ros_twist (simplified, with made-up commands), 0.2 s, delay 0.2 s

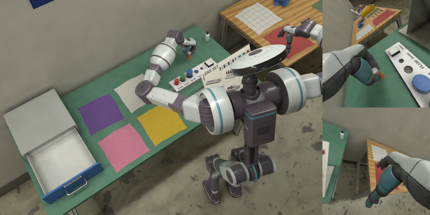R 517 -503 281, 0 0 -100, 99 -15 0, 119, tips 21 -14 152, 30 130 154, 6 130 155. L 770 64 116, 1 1 -100, -31 95 0, 13, tips 21 -39 153, 30 -74 155, 6 -70 154. Base. Camera -620 606 1742, 52 -11 -85, -28 -96 -5

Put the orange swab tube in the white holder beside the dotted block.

right_twist: {linear: {x: 0.000, y: 0.000, z: 0.000}, angular: {x: 0.00, y: 0.00, z: 0.00}}
right_gripper: {position: 0.119}
right_thumb: {thumb_x: 0.000, thumb_y: 0.000, thumb_z: 0.000}
right_index: {index_x: 0.000, index_y: 0.000, index_z: 0.000}
right_middle: {middle_x: 0.000, middle_y: 0.000, middle_z: 0.000}
left_twist: {linear: {x: -0.110, y: -0.089, z: -0.005}, angular: {x: 0.00, y: 0.00, z: 0.00}}
left_gripper: {position: 0.000}
left_thumb: {thumb_x: 0.000, thumb_y: 0.000, thumb_z: 0.000}
left_index: {index_x: 0.000, index_y: 0.000, index_z: 0.000}
left_middle: {middle_x: 0.000, middle_y: 0.000, middle_z: 0.000}
cmd_vel: {linear: {x: 0.000, y: 0.000}, angular: {z: 0.00}}
